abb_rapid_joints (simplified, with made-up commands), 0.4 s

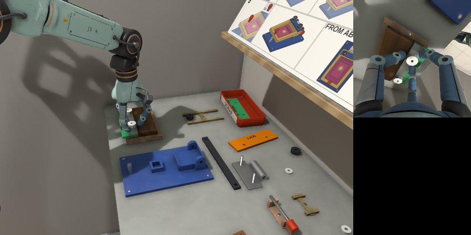R joints -19 2 103 -5 63 -141, 415 130 48, 0 0 -100, -96 29 0, 34, tips 0 -25 147, 22 13 146, -21 13 146. Torso joints 54. Base. Camera 145 -558 523, 45 72 -53, 85 -53 0
MoveAbsJ [-19.4,1.6,103.1,-5.3,62.6,-141.5], v10, fine, tool0;
g_MoveTo 34.0;
Set_thumb [0.0,-24.8,146.6];
Set_index [22.0,12.6,146.3];
Set_middle [-21.2,12.8,146.1];
Set_torso [53.8];
Set_base [0.0,0.0,0.0];

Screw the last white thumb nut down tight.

MoveAbsJ [-19.4,1.5,103.2,-5.4,62.5,-170.6], v10, fine, tool0;
g_MoveTo 34.5;
Set_index [22.4,12.2,146.3];
Set_middle [-21.3,13.0,146.1];
Set_base [-0.1,-0.1,0.0];
